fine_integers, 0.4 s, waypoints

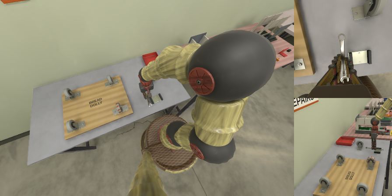R 377 70 86, 2 -2 -100, 1 -100 2, 13. Camera 33 174 805, 41 -13 -91, -29 -96 0
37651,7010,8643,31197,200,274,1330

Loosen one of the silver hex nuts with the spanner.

38240,11153,8884,29088,-11362,412,0
